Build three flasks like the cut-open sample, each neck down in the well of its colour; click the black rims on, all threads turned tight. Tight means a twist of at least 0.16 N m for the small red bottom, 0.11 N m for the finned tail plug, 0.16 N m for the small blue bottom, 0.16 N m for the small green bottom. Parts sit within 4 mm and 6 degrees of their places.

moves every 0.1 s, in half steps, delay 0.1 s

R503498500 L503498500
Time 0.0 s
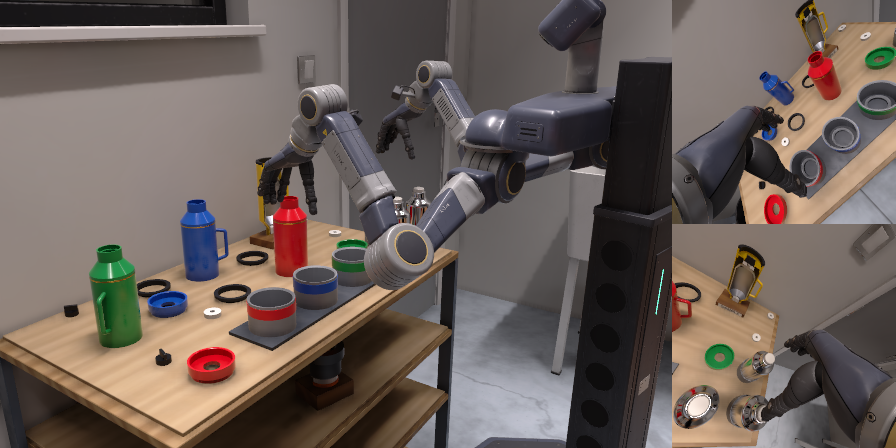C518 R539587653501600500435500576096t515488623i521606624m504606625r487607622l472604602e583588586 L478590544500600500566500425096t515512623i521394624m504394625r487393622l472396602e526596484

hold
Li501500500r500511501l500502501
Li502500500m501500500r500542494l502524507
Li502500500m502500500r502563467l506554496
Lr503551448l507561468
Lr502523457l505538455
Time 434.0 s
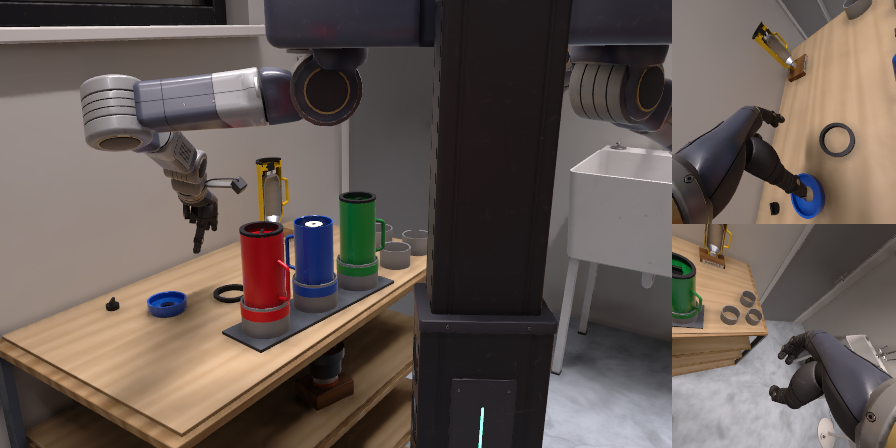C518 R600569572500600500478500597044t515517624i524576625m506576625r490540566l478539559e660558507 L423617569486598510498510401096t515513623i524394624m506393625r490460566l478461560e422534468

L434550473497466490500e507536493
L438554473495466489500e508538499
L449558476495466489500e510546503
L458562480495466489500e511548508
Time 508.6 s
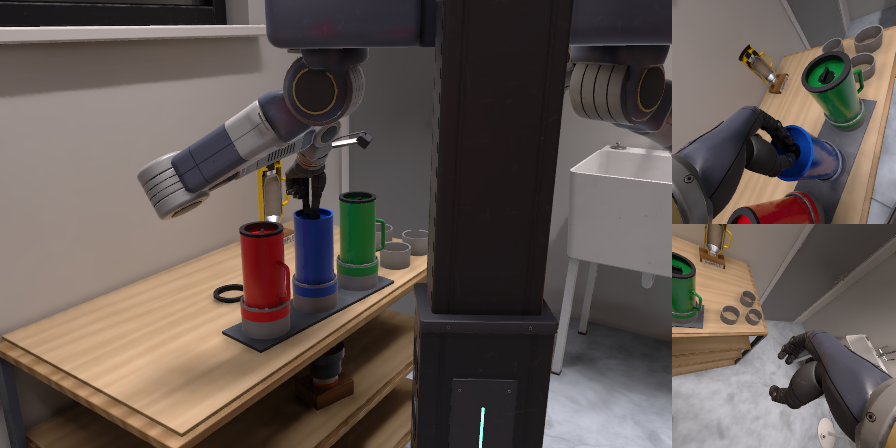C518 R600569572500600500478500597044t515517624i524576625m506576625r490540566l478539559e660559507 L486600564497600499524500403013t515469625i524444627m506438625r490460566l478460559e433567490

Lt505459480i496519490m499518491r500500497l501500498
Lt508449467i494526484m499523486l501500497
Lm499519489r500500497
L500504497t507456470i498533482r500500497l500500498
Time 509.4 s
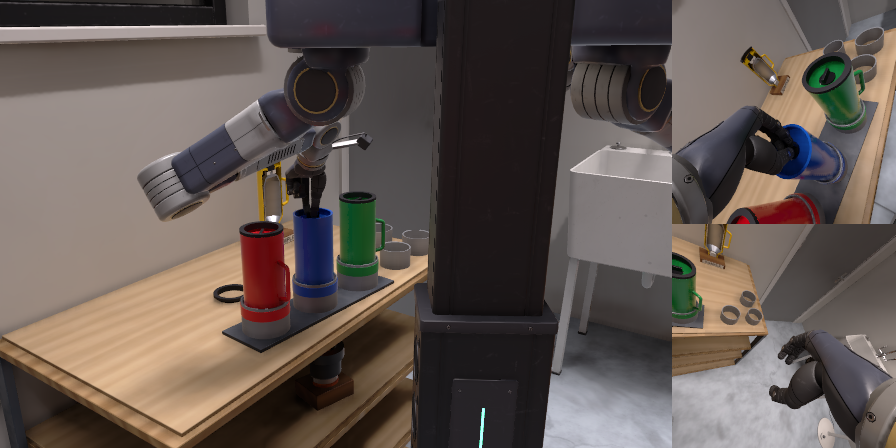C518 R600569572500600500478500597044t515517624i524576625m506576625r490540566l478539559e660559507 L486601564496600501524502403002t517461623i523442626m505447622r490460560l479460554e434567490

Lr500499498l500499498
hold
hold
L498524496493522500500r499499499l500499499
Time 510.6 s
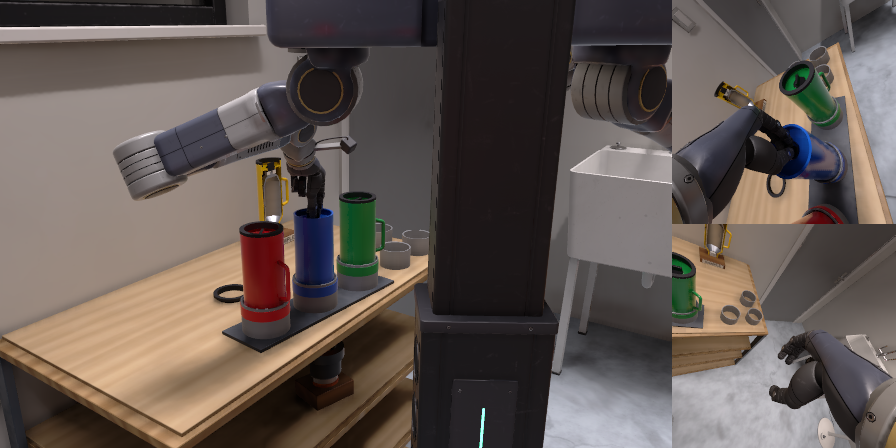C518 R600569572500600500478500597044t515517624i524576625m506576625r490540566l478539559e660559507 L487601564496600502482501402001t517461623i523442627m505447622r490457556l478458551e427557483

L497524493490574503500
L493524495492562504500
L494524498493530503500
hold
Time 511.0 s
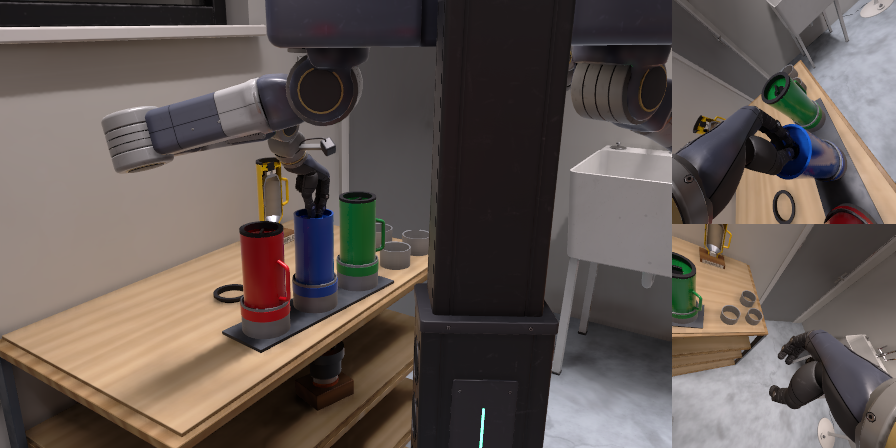C518 R600569572500600500478500597044t515517624i524576625m506576625r490540566l478539559e660559507 L487601564495600502446499416002t517461623i523442627m505447622r490457556l478458551e424547482

hold
hold
hold
L493526495493504503500
L493526495492528504500
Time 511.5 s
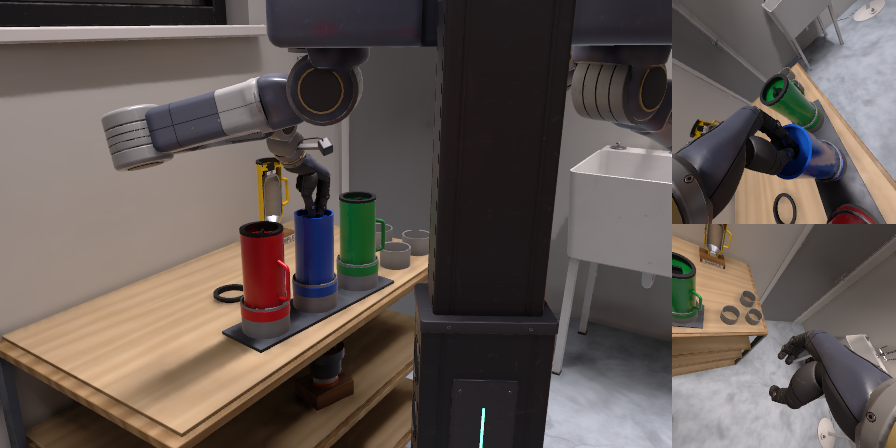C518 R600569572500600500478500597044t515517624i524576625m506576625r490540566l478539559e660559507 L487601564496600502445499417001t517461623i523442627m505447622r490457556l478458551e424546483

L493526495491552506500
L492526497494562505500
L493526495494562505500
L493526495494540505500
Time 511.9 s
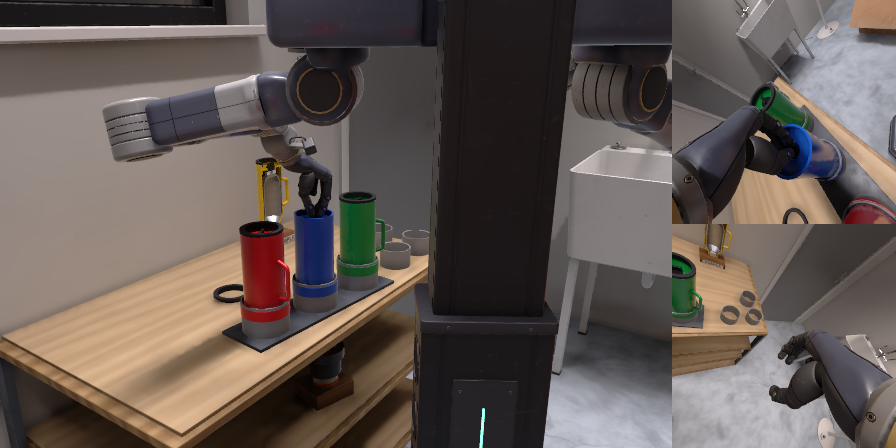C518 R600569572500600500478500597044t515517624i524576625m506576625r490540566l478539559e660559507 L487601564495600503421498439002t517461623i523442627m505447622r490457556l478458551e423543486

hold
hold
hold
L492526497
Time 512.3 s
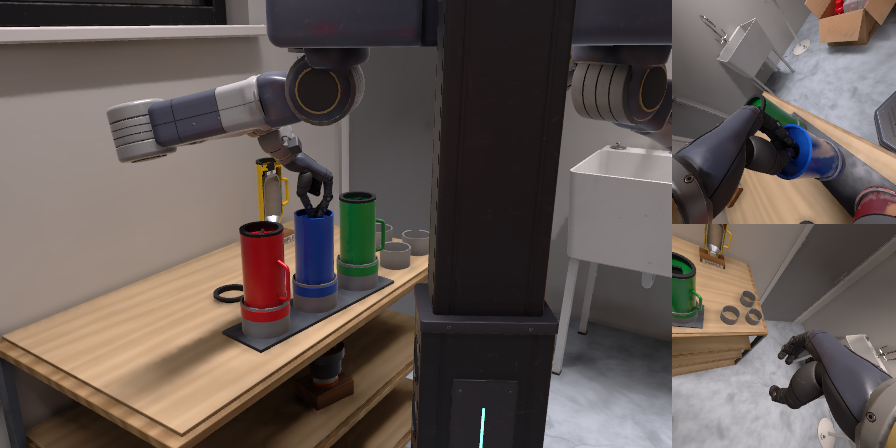C518 R600569572500600500478500597044t515517624i524576625m506576625r490540566l478539559e660559507 L487601564496600503412497453002t517462623i523442627m505447622r490457556l478458551e424544488

L492528497495506507500
L492528497495526507500
L492528497494546508500e507502542
L491528499494556508500e510502551
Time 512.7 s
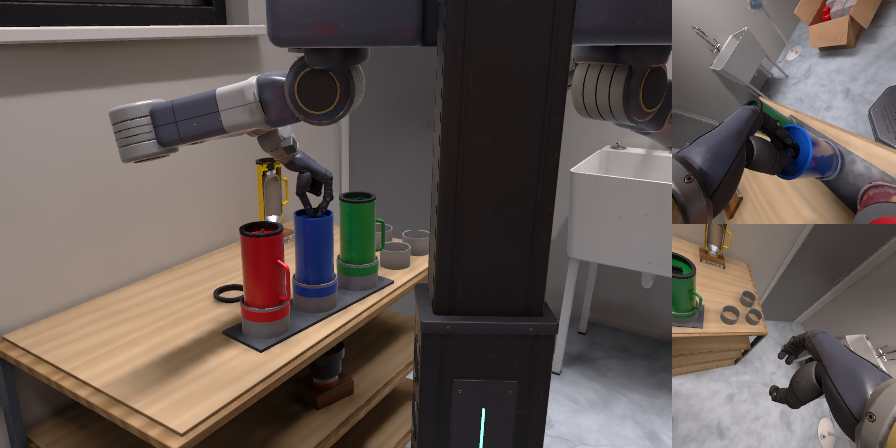C518 R600569572500600500478500597044t515517624i524576625m506576625r490540566l478539559e660559507 L487601564496600503406497465002t517462623i523442627m505447622r490457556l478458551e424545490

L493528500494556508500e512502553
L493528500495534507500e509500536
L491528499498512506500
hold
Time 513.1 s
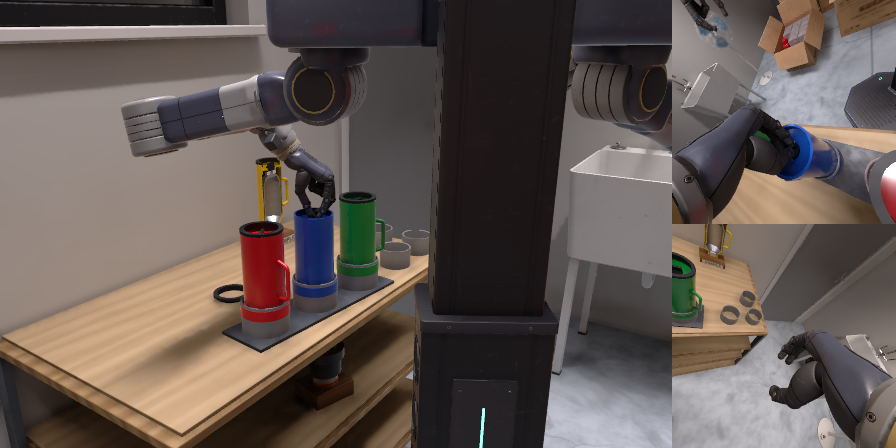C518 R600569572500600500478500597044t515517624i524576625m506576625r490540566l478539559e660559507 L487601564496600502400496494002t517462623i523442627m505448622r490457556l478458551e426544498

hold
hold
hold
L493530500497504508500
L493530500497526508500
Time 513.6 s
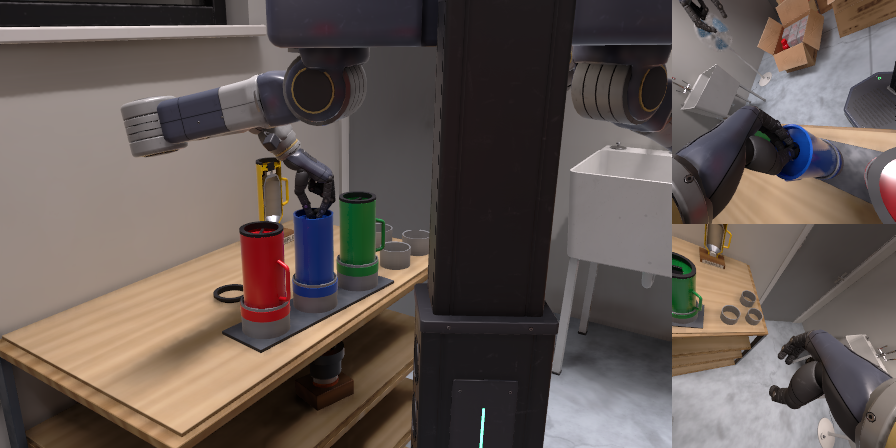C518 R600569572500600500478500597044t515517624i524576625m506576625r490540566l478539559e660559507 L487601563496600503400496496002t517462623i523443627m505448622r490457556l478458551e426544498

L491530499499548509500
L493530500499556509500e519498556
L492530501497554508500e519494553
L492530501500534507500
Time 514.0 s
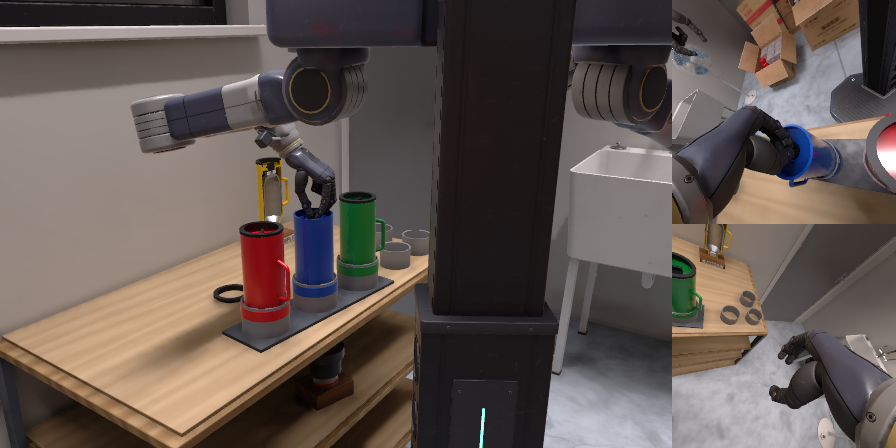C518 R600569572500600500478500597044t515517624i524576625m506576625r490540566l478539559e660559507 L487601563495600503403495525002t517462623i523443627m505448622r490457556l478458551e428543506

L492530501500512507500
hold
hold
L489514502t504463480i496523489m500512493
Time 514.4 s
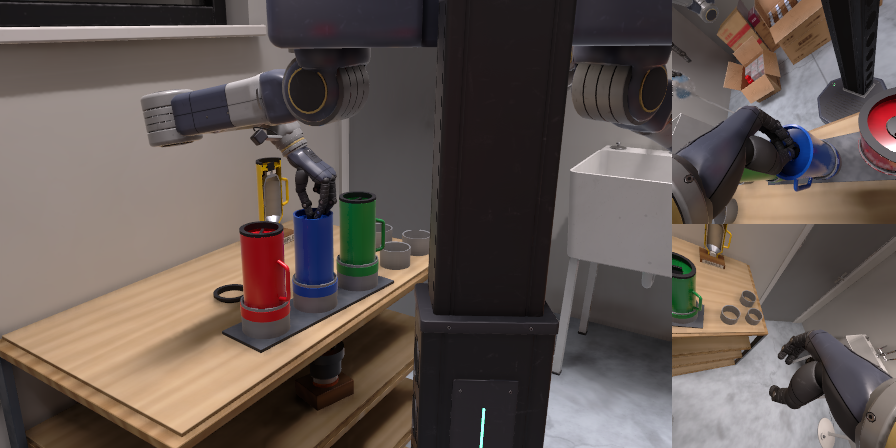C518 R600569572500600500478500597044t515517624i524576625m506576625r490540566l478539559e660559507 L487601563495600502408495539002t517462623i523443627m505448622r490457556l478458551e430542510

L486498502t501486495i499508497m500504498
L489496502t500501500i499499500m501500500
L494498498502494504500t500502500i498497500m503498500
L497498498505466503500t500504500i499497500m501497500e486494471
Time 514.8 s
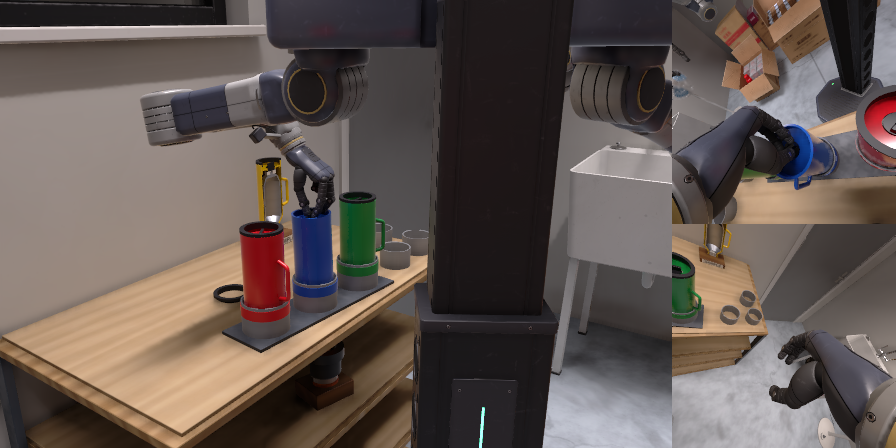C518 R600569573500600500478500597044t515517624i524576625m506576625r490540566l478539559e660559507 L486600564494600502408494539003t518463624i524441627m504447622r490457556l478458551e429542510

L498500496504440501500t500504500i499497500m500497500
L500502497503456500500
L500504500i499498500
L500504500m500500499
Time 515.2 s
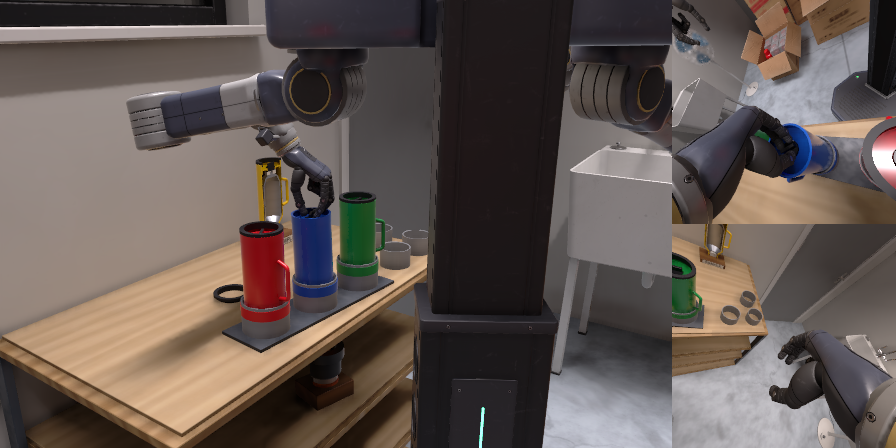C518 R600569572500600500477500597044t515517624i524576625m506576625r490540566l478539559e660559507 L485600564492600502401492510011t517467623i522438627m505442623r490457556l478458551e426542502

Li500498500
hold
Li500498500
Lt498499501i502506499m501494503r500503510l501503508
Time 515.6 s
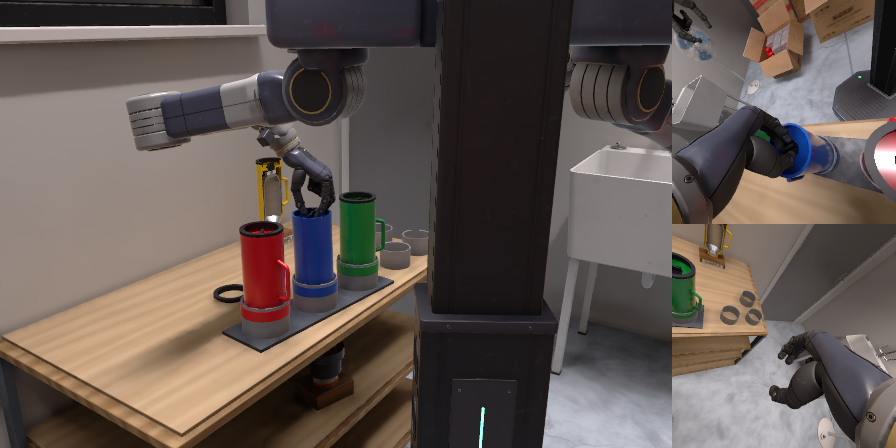C518 R600569572500600500478500597044t515517624i524576625m506576625r490540566l478539559e660559507 L485600564492600502401492509012t517467623i522438626m505442622r490457556l478458551e426542502

Lt498498501i502507499
hold
Lt499496500i500502499
Lt499496500l500500501
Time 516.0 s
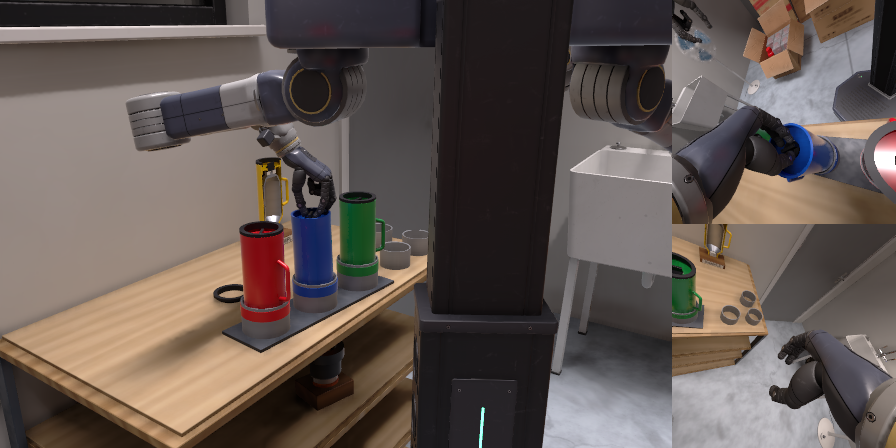C518 R600569572500600500478500597044t515517624i524576625m506576625r490540566l478539559e660559507 L486600564493600502401492509012t516466624i525440626m506438624r490460565l479461559e426542502

Lt499496500
Lt500496500
Lt501491497i498507498m500503499
Lt504472486i497517494m499513495r500499498l500499498
L500502497500500500500t507457471i495526488m499521489r500500497l501500497
Lt508455468i494530485m499519489r500500497l501499497
